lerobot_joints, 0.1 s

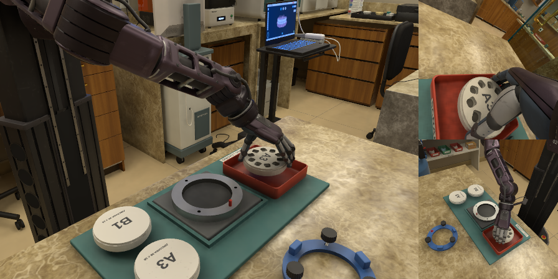R joints 77 27 -111 85 40 -37 69, 565 -33 53, 0 5 -100, 94 35 2, 81, tips 13 -13 102, 18 93 103, 3 92 104, -10 89 103, -23 84 88. Torso joints 781. Base. Camera 699 -678 427, -34 82 -45, 92 39 0
{"j1.pos": 76.6, "j2.pos": 26.9, "j3.pos": -111.1, "j4.pos": 84.7, "j5.pos": 40.3, "j6.pos": -37.4, "j7.pos": 69.3, "grip.pos": 100, "thumb_x.pos": 13.1, "thumb_y.pos": -13.4, "thumb_z.pos": 102.1, "index_x.pos": 17.6, "index_y.pos": 92.6, "index_z.pos": 102.5, "middle_x.pos": 3.4, "middle_y.pos": 92.2, "middle_z.pos": 104.4, "ring_x.pos": -10.0, "ring_y.pos": 88.8, "ring_z.pos": 102.7, "little_x.pos": -22.9, "little_y.pos": 84.2, "little_z.pos": 87.8, "t1.pos": 781.0, "forward.pos": 0.0, "left.pos": 0.0, "turn_left.pos": 0.0}

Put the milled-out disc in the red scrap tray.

{"j1.pos": 74.1, "j2.pos": 26.2, "j3.pos": -110.5, "j4.pos": 82.3, "j5.pos": 38.0, "j6.pos": -36.1, "j7.pos": 69.7, "grip.pos": 97, "thumb_x.pos": 10.2, "thumb_y.pos": -1.1, "thumb_z.pos": 104.1, "index_x.pos": 17.0, "index_y.pos": 78.0, "index_z.pos": 106.6, "middle_x.pos": 4.1, "middle_y.pos": 81.8, "middle_z.pos": 105.9, "ring_x.pos": -9.0, "ring_y.pos": 82.3, "ring_z.pos": 104.2, "little_x.pos": -23.0, "little_y.pos": 85.6, "little_z.pos": 87.6, "t1.pos": 781.1, "forward.pos": 0.0, "left.pos": 0.0, "turn_left.pos": 0.0}
